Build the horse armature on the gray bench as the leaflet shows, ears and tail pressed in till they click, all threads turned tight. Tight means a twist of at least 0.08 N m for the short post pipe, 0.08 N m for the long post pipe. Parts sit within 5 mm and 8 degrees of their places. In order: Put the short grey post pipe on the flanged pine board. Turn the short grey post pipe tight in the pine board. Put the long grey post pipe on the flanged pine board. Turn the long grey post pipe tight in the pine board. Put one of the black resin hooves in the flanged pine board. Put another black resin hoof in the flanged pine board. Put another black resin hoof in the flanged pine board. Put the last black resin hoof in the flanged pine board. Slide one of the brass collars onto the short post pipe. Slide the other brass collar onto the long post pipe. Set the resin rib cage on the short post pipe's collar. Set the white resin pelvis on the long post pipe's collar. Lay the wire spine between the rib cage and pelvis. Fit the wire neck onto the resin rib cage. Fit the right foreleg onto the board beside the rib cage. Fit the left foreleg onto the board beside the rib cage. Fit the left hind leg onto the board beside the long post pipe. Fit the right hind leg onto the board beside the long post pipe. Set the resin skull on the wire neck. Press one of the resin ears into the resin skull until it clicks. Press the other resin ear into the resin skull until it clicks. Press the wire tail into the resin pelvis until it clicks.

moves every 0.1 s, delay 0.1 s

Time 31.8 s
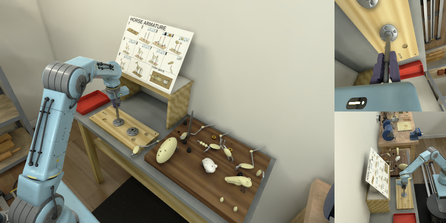C537 R440653454501600499415500447012e427573380

R499500504500554500500
R500500504500554500500
R500500504500554500500
R501500504501554500500
R501500504501555500500
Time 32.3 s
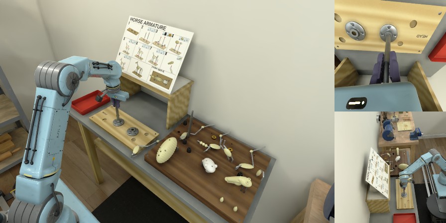C537 R440653455501600499411501546012e420574383

R502500503500554500500
R502500503501555500500
R502500502501554500500
R502500502501555500500
R502500501501555500500
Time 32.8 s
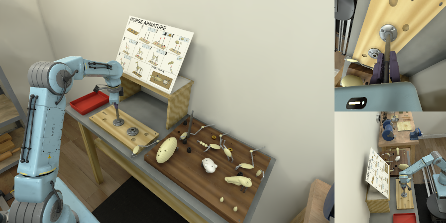C537 R441653456501600500504500600012e412575386

R502500500501554500500
R503500499501556500500e482506507
R503500499501556500500
R502500498501555500500
R501500498501543500500
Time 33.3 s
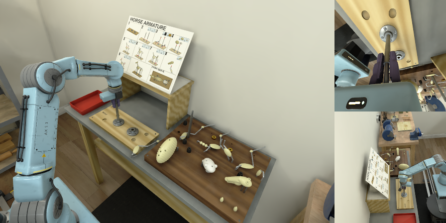C537 R442653456500600500588500547012e403578389

R500500499500520499500
R500500499500506499500
hold
hold
R500500500500500500500
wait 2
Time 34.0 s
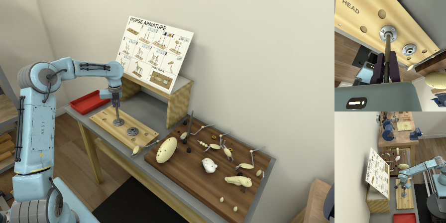C537 R443653456500600500598500520012e402579390

hold
R500500500500500500516
hold
hold
hold
R500498500
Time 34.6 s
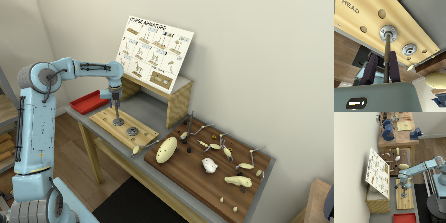C537 R443653456500600500598500520028e402579390

R501492500
R502483500
R502471500
R501465500500499499500
R502468499500498499500
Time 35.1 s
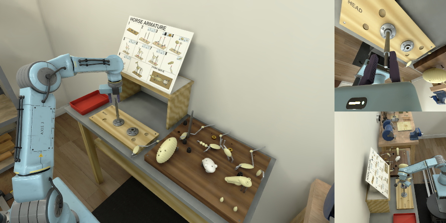C537 R443641456501600500598499521028e403576387

R505476498500494500500
R512485496500487500500
R519491493500479500500
R525495491500473500500
R528496490500470500500
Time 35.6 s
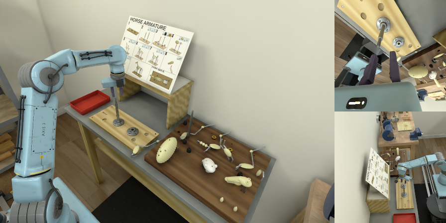C537 R451633453501600500587499549028e410574384

R529497489499468500500
R529497489499468500500
R529497490500469500500
R527497490500471500500
R522498491500475500500
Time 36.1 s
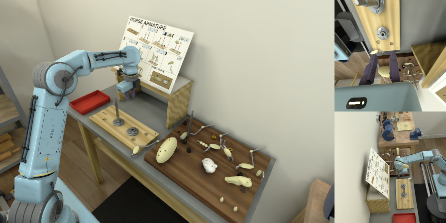C537 R466631448501600500550499587028e419573382

R518499493500479500500
R519498493500479500500
R521498493500477500500
R525497491500473500500
R528497489499470499500
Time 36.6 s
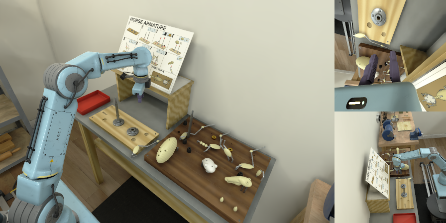C537 R478630444500600500502500600028e430574380

R528497489500470499500
R524498491500473500500
R519498493500479500500
R517498494500481500500
R520498492500477500500
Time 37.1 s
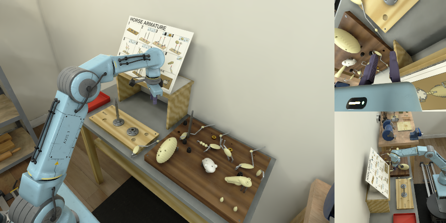C537 R491629440500600500456500590028e439575378

R525498491500473500500
R528497490500470500500
R527497490500470499500
R524498491500474499500
R520498493500478500500
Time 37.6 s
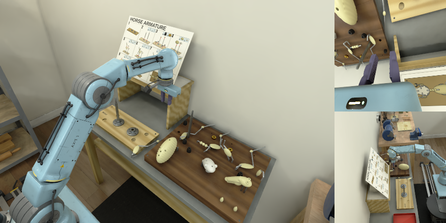C537 R504627436500600500419500559028e448579377

R518498493500480500500
R520498492500478500500
R523497491500474500500
R528498490500470500500
R529498490500469500500
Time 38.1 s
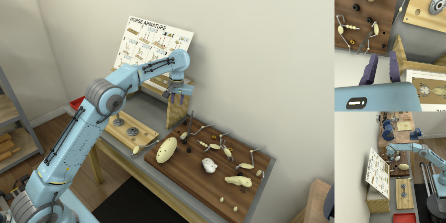C537 R517626432500600499401500512028e460585376

R528498489500468500500
R528497489500468499500
R527499489500470499500
R523504491500475500500
R517509494500481500500
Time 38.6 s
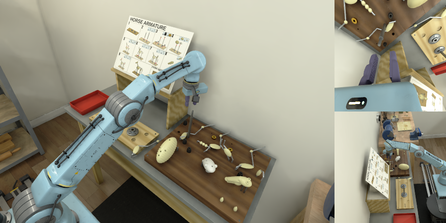C537 R532625427501600499410500457028e473597376

R510514497500489500500
R504513498500495500500
R501508500
hold
hold
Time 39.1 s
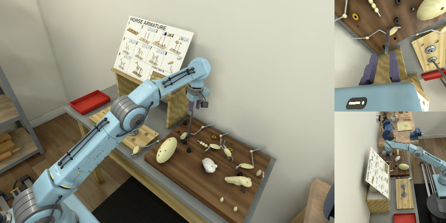C537 R535630426500600499415500448028e474598376

hold
R500506500
R500514501
R500521501
R500524500500500500497
R500524500
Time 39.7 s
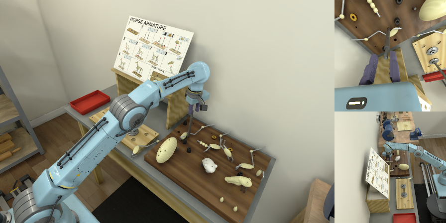C537 R535636426500600499415500448028e474597375

R500521501500500500492
R501516501
R502512501
R502506501
hold
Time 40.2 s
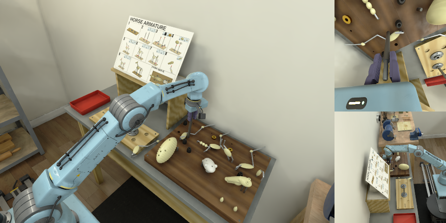C537 R535646427500600499415500448020e474597374

R500500500
R500500500500500500480
hold
hold
hold
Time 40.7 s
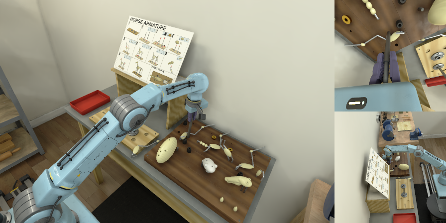C537 R536647427500600499415500448012e474597374

hold
hold
R500492500
R500482500
R499474500
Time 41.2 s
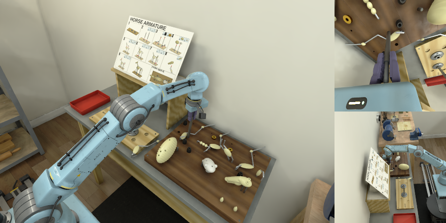C537 R536643427500600499415500448012e474597374

R499473500
R498476500500498500500
R494480501500496500500
R485486503500492500500
R475492505500487500500
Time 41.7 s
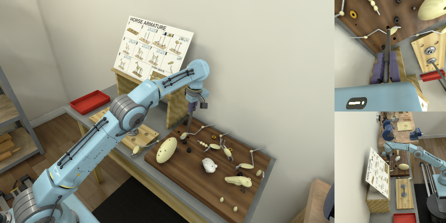C537 R534632427500600499417500444012e474598376

R461493507500480500500
R452493508500475500500
R446493509501472500500
R444494510500471500500
R443496510500471500500
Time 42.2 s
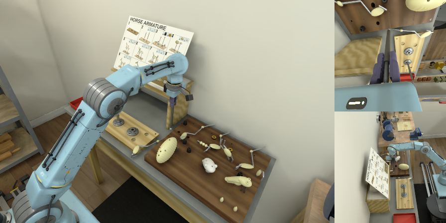C537 R509629430501600500449500414012e459580369

R443499511500470500500
R444503510500471500500
R444505510500471500500
R447506509500473501500
R454506508500476501500
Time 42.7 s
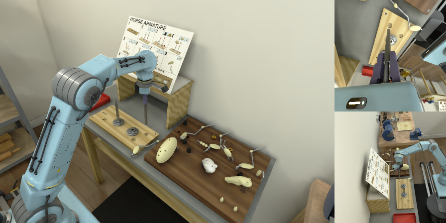C537 R475630435501600499508499400012e442567362

R466508506500482500500
R476510504500488500500
R487514502500493501500
R495515501
R498509500500499500500
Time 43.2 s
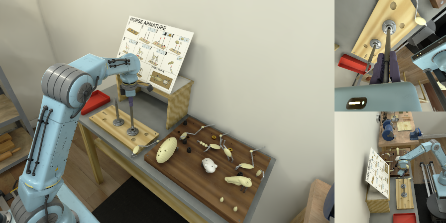C537 R464636436501600499529499404012e439566361

hold
hold
hold
R501500500
R501502500
R501505500
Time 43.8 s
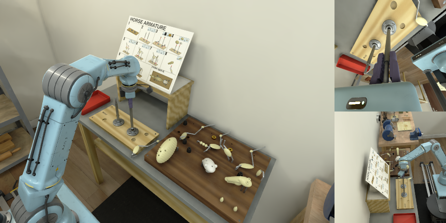C537 R464638436501600499529499404012e440566362

R501506500
R501505499
R500505499
R500505500
R500504500
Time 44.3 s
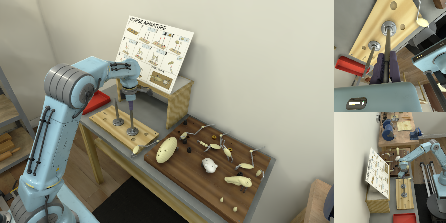C537 R464641436501600499529499404012e440567362

R500500500
hold
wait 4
R499500501500522500500
R498500501500544500500
R497500501500552500500
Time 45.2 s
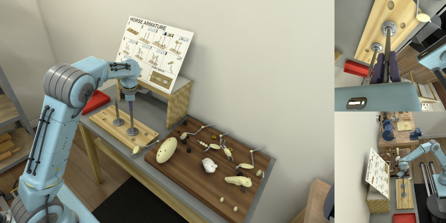C537 R463641436501600499497499400012e439567363

R497500502500552500500
R498500502500553500500
R498500503500553500500
R498500503500552500500
R499500503500551500500
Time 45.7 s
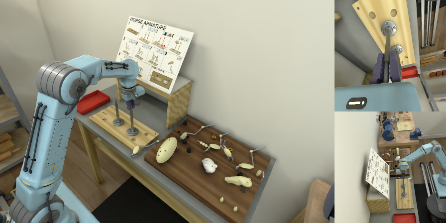C537 R462641436501600499421500439012e434566365

R499500504500552500500
R500500504500552500500
R500500504500552500500
R501500504500552500500
R501500503500552500500
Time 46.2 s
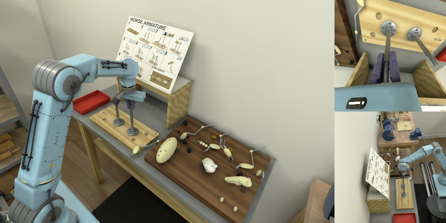C537 R462641438501600499409501542012e429567368

R502500503500553500500
R502500503501553500500
R503500502501554500500
R503500502501555500500
R503500501501554500500
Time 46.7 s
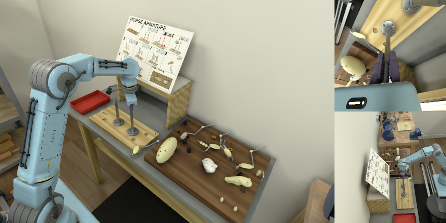C537 R463641439501600499478501598012e425567371

R503500501501555500500
R503500500501555500500
R502500499501555500500
R502500499501554500500
R501500499501554500500
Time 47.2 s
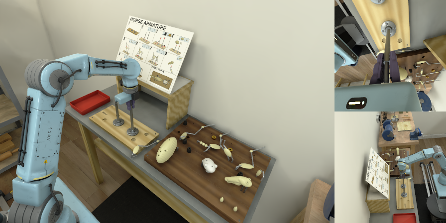C537 R465641438500600499580500560012e419569375

R501500499501555500500
R500500499501543499500
R500500500501522499500
hold
hold
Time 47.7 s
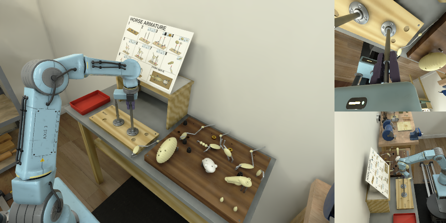C537 R465641437500600499600500503012e415569377

R501500501501500499510
R502500502501496499509
R501500503500476500500
R501500503500456500500
R500500503500448500500
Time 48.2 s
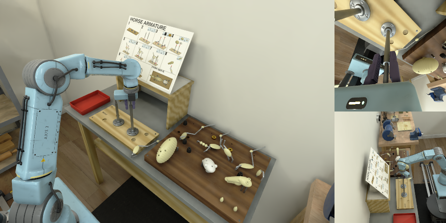C537 R465641438501600500593499537021e418569376

R498500503500446500500
R497500504500445500500
R497500503500445500500
R496500502499446500500
R495500501499445500500
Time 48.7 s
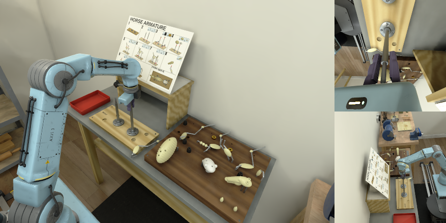C537 R464641440500600500526500597021e423568374

R495500500500446500500
R496500498500445500500
R496500497500445500500
R496500497500446500500
R497500497500445500500
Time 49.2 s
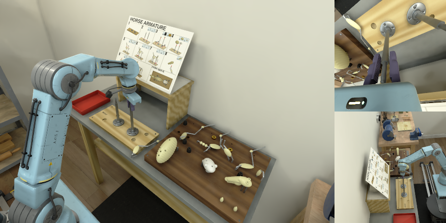C537 R462641439500600499423500564021e429567369

R498500497500446500500
R499500496500446500500
R500500495500449500500
R500500495501448500500
R501500496501448500500
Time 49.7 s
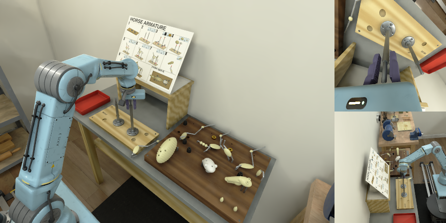C537 R461641437500600499402500479021e432566366

R502500496500448499500
R503500497500448499500
R503500498500449500500
R504500498500448500500e507501496
R505500498500448500500e507501497
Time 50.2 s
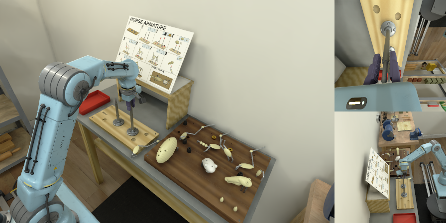C537 R463641435501600499473500404021e437566363

R504500499500447500500
R503500501500461500493
R501500503500481501500
R500500503500495500481
hold
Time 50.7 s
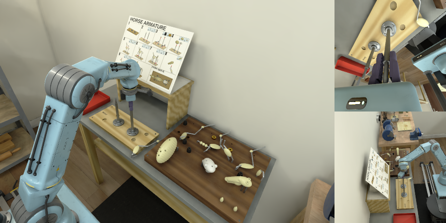C537 R464641436501600499529499404013e441567362

hold
hold
R499500501500512500500
R498500501500533500500
R497500501500548500500
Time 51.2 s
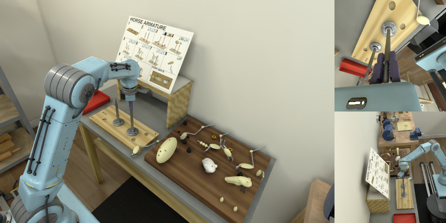C537 R464641436501600499517499401012e440567362

R497500502500553500500
R497500502500554500500
R498500503500553500500
R498500503500553500500
R499500504500554500500
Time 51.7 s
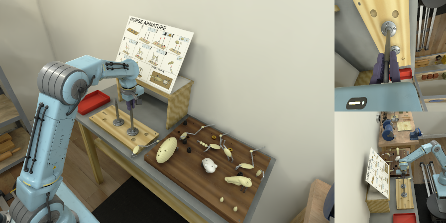C537 R462641436501600499428500431012e435566364

R499500504500553500500
R500500504500553500500
R500500504500553500500
R501501504500553500500
R501501504500554500500
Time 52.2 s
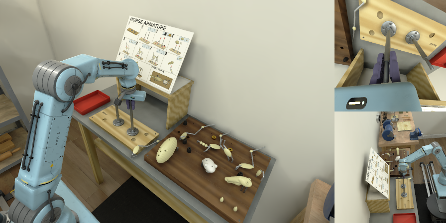C537 R462641438500600499403501522012e431566367

R502501503501554500500
R502501503501554500500
R502501503500555500500
R503501502500555500500
R503500501501556500500
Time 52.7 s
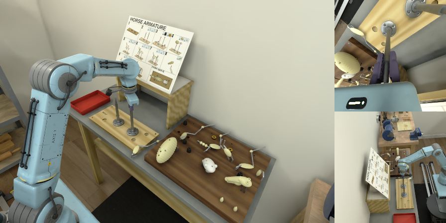C537 R463641439500600499478501597012e425567372

R503500501501556500500
R502500500501555500500
R502500500501554500500
R502500499501555500500
R502500499501554500500
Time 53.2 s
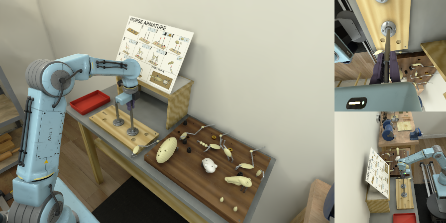C537 R464641438500600499565500576012e421568374

R501500499501555500500
R500500499501552499500
R500500500501535499500
hold
hold
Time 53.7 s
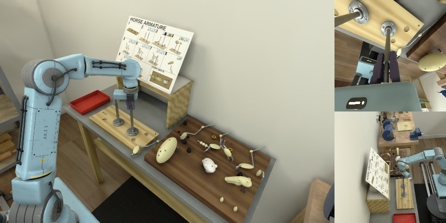C537 R465642437500600499600500503012e416570377

hold
R501500501501500499510
R502500502501496499509
R502500503501476499500
R502500505501456500500
R501500506500447500500
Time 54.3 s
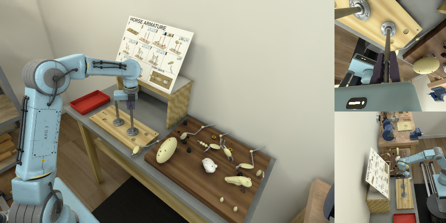C537 R465642438500600500594500535018e418569376

R499500504500444499500
R497500503501445499500
R496500502500446500500
R496500502499445500500
R495500501500445500500
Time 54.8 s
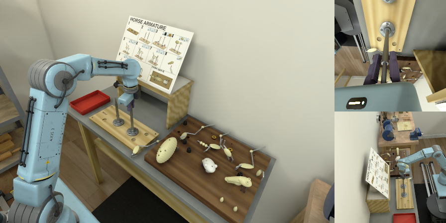C537 R464642440501600500517500599021e424568373

R495500500500445500500
R496500499500445500500
R496500498500446500500
R496500497500445500500
R497500496500445499500
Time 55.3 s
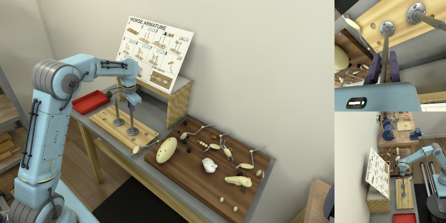C537 R462642439500600500424500565021e429567369

R498500496500445499500
R499500496500446500500
R500500496500447500500
R500500496500448500500
R501499495500448500500
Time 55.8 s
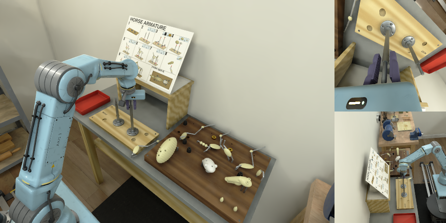C537 R461642437500600500402500479021e432566366

R502500496500448500500
R503500497500448500500
R503500498500448500500
R504500498500448500500e506500496
R504500498501448500500
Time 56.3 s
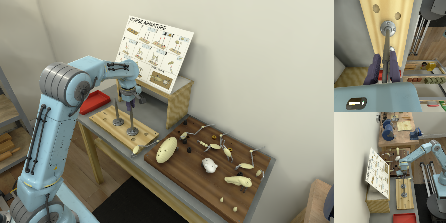C537 R463642435501600499473499404021e438566363

R504500499501448500500
R504500501500461500492
R501500503500481500500
R500500503500495500482
hold
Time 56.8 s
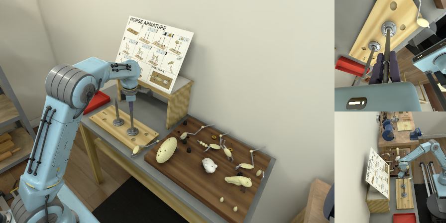C537 R464642436501600499529499404013e441567362

hold
hold
R499500501500512500500
R498500501500533500500
R497500501500548500500
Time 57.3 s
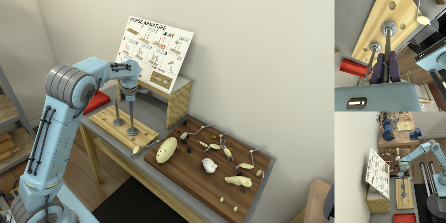C537 R464642436501600499516499401012e441567362

R497500502500552500500
R497500502500553500500
R497500503500553500500
R498500503500553500500
R498500504500553500500
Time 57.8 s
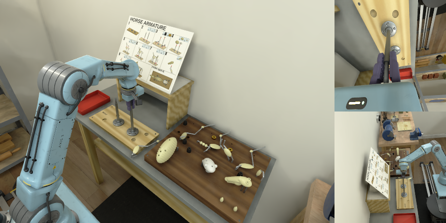C537 R462642436501600499427500431012e435566364

R499500504500552500500
R499500504500552500500
R500500504500553500500
R501500504500553500500
R501500504500554500500
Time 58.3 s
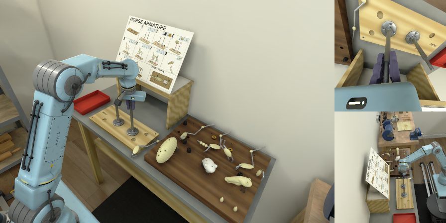C537 R462642438501600499405501532012e430566368

R502500504500553500500
R502500503501554500500
R503500503501555500500
R503500502501555500500
R503500502501556500500
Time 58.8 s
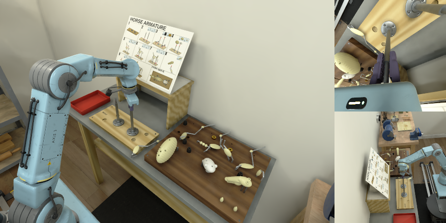C537 R463642439501600500477501597012e425567371

R503500501501556500500
R503500500501555500500
R503500500501555500500
R502500499501554500500
R502500499501555500500
